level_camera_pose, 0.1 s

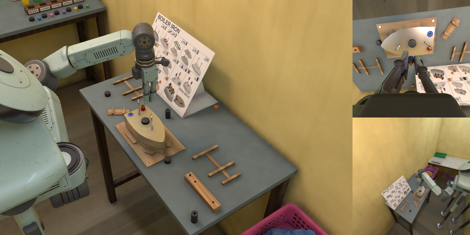R -99 830 1042, 1 100 2, -46 -1 89, 13. Base. Camera 1023, 0 67 75, 100 0 0
R475708510501600502454499589013 B500500500

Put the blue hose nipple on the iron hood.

R462710511499600501467499595008
